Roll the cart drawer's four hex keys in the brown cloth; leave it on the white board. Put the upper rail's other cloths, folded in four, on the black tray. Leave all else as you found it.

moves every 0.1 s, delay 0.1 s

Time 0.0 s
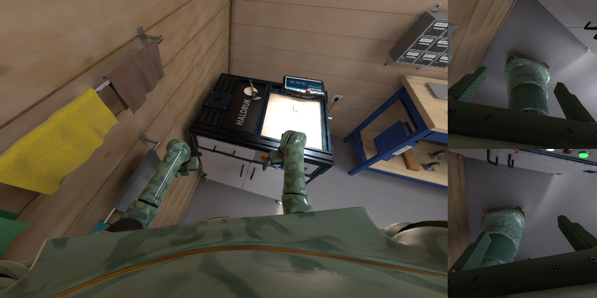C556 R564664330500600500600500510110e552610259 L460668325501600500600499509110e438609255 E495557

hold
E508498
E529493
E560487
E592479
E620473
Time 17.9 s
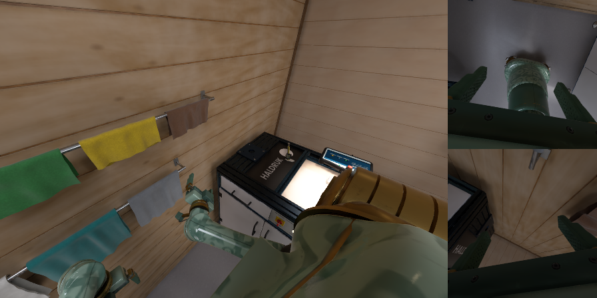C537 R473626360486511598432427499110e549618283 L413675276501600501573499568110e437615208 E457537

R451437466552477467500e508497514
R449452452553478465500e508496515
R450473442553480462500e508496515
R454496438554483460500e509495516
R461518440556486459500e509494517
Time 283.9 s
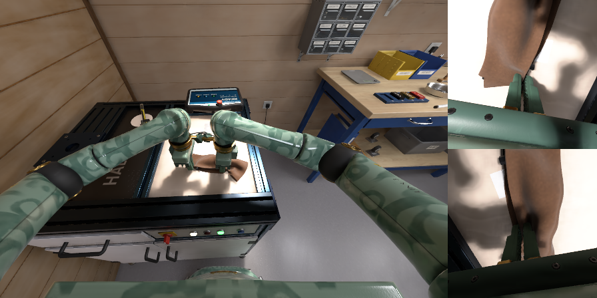C548 R500620330495600500503500600006e569569301 L470619333505600500497500400006e408573292 E500549

hold
L500500501
R501500501 L500501501
hold
R500500500
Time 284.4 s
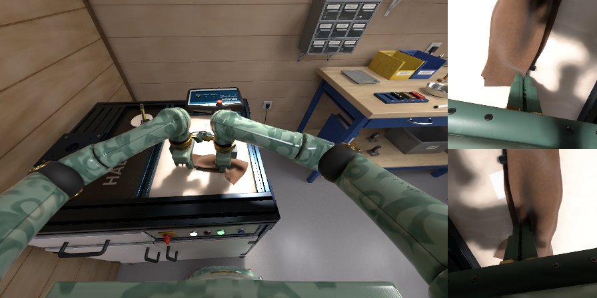C548 R500620331495600500503500600002e569569301 L470619334506600500497500400002e408573292 E500549

hold
hold
hold
hold
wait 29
R501497498 L499498498
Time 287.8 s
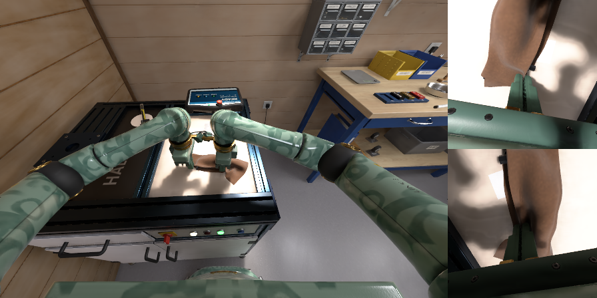C548 R500620331495600500503500600002e568569301 L470619334506600500497500400002e408573292 E500549

R501494496 L499495495
R502493496 L499493494
R502493496 L499493495
R502492496 L499493496
R502492497499500500500e501498501 L498492497499500501500
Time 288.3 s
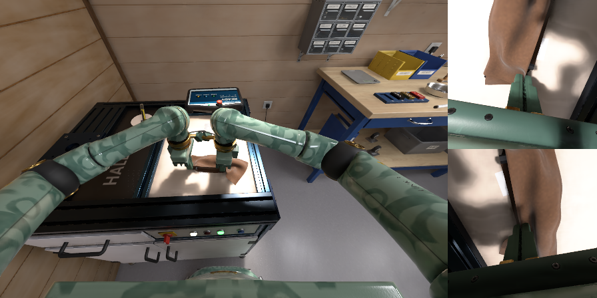C548 R500617329495600500503500600002e570568302 L470617331506600500497500400002e406572292 E500549

R502492498 L498492497
R502493497499500499500 L498493497499500501500
R502493497499500499500 L497493497
R502493498 L497493497499500501500
R503492498499500500500 L497493497498500501500
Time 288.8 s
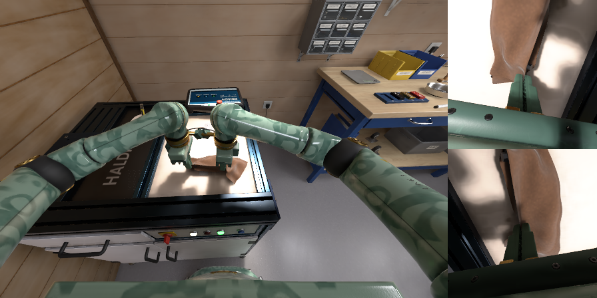C548 R500613327494600498503502600002e571566302 L470613330506600498497498400002e405569293 E500549

R503493498498500499500 L497493497
R503496499
hold
hold
hold
